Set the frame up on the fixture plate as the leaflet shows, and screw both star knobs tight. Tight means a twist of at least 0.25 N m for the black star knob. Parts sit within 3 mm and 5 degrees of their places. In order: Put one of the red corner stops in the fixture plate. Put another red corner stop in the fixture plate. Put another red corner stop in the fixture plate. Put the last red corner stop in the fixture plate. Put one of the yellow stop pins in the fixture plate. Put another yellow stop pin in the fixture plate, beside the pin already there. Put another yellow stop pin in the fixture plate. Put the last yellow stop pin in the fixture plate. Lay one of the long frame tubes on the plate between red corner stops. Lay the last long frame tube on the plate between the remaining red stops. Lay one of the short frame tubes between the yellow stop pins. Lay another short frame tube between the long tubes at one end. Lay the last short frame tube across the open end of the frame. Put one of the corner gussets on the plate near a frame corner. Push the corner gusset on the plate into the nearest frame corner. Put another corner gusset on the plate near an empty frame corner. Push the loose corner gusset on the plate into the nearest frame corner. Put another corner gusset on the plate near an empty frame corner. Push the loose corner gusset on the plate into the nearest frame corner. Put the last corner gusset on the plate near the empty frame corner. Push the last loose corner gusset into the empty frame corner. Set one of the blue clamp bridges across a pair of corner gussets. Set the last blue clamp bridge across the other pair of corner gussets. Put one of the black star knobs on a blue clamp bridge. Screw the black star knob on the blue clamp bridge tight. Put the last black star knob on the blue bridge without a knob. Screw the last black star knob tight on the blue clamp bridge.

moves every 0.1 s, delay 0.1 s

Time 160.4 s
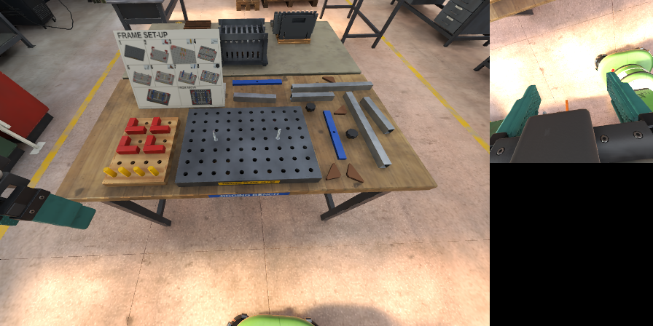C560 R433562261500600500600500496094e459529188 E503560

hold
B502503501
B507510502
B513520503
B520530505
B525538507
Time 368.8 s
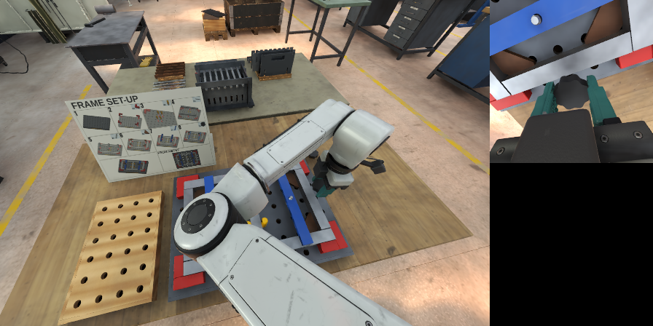C555 R552615305501600500485500599043e487568260 E488555

R452489486500484501500
R462491489500489501500
R479494494
R492498498
hold
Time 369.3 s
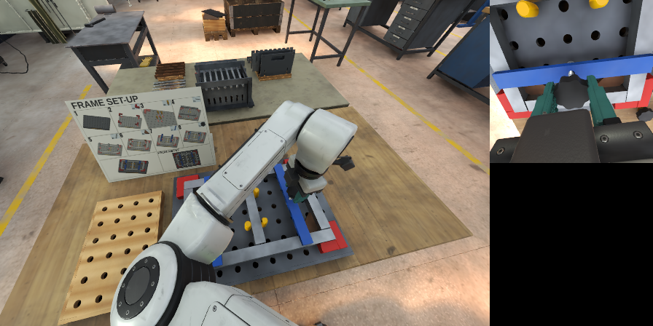C555 R539612301500600500472500596043e479567246 E488555

hold
hold
hold
R501499500
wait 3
R501509500
R501517500500499500500
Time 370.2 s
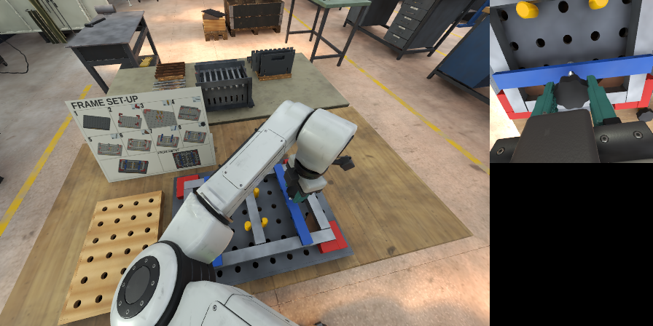C555 R539613301500600500472500596043e479567246 E488555

R501517500
R500512500
R500507500
Re499498500
hold
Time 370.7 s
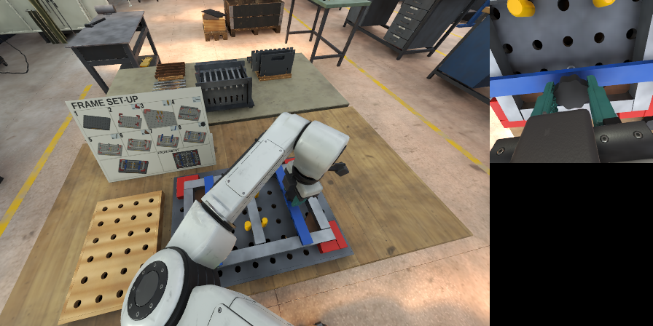C555 R539618301500600500471500596043e480570245 E488555

hold
R500502501500524500500
R500502501500547500500e492481505
R500502501500557500500
R500502501500559500500e492476507
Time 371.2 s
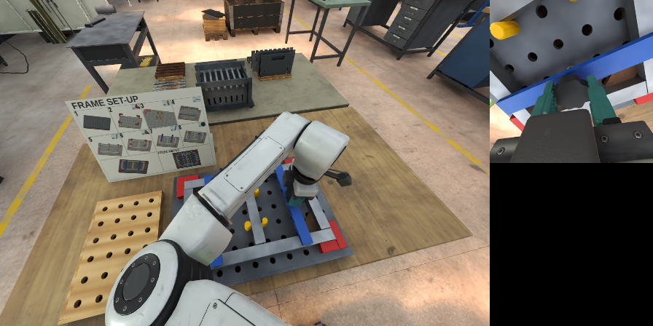C555 R539618301500600500524500597043e477563247 E488555

R500502501500559500500
R500502501500559500500e494477508
R500502501500559500500
R500502500500559500500
R500502500500559500500e497479507
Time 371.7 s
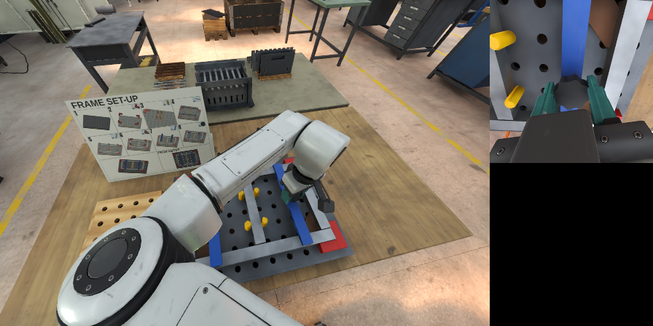C555 R539618301500600500597500526043e474552250 E488555

R500502500500559500500
R500502501500559500500
R500502501500559500500e500483507
R500502501500559500500
R500502501500558500500
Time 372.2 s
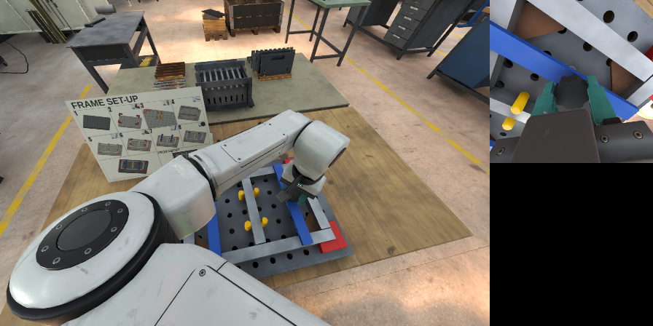C555 R539618301500600500569500428043e474542254 E488555

R500502501500557500500e500499501
R500502501500557500500
R500502501500556500500
R500502501500556500500e500501500
R500502501500557500500
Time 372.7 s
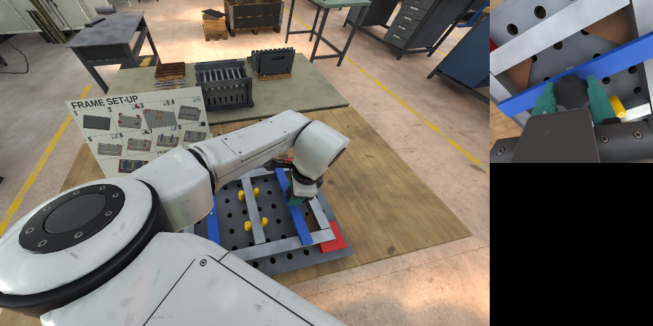C555 R539618301500600500474500403043e474540255 E488555

R500502501500557500500e500502500
R500502501500546500500e499508497
R500502501500531500500
R500502501500522500500
R500502501500519500500
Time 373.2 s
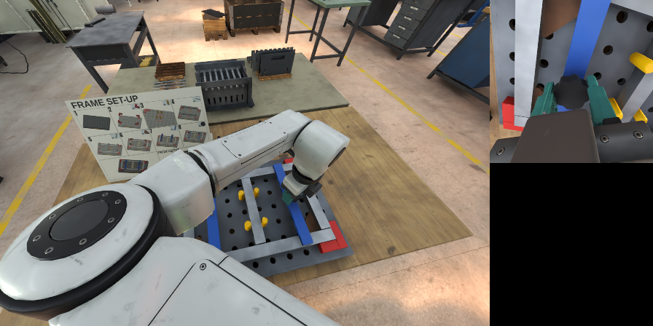C555 R539618301500600500415500448043e474541254 E488555

R500502501500519500500
R500502501500519500500
R500502501500528500500e501501501
R500502501500543500500e500507498
R500502501500553500500
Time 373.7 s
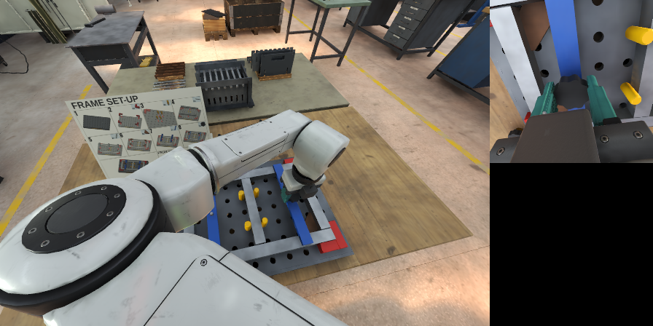C555 R539619301500600500400500491043e474541254 E488555

R500502501500557500500e499497501
R500502501500546500515
R500502501500524500507
hold
hold
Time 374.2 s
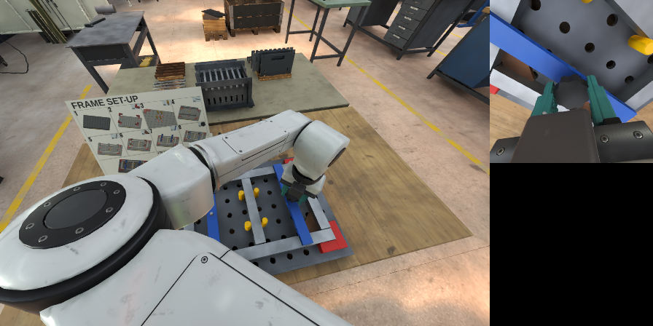C555 R539618301500600500414500551043e474539255 E488555

hold
hold
hold
hold
R500499500500477500500
R500499500500453500500
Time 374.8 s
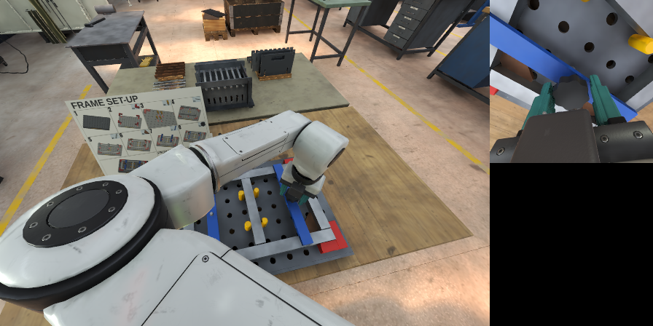C555 R539619301500600500408500540050e474540255 E488555

R500500500501443500500
R500500499500442500500
R500500500500442500500
R500500500500442500500
R500500500500443501500
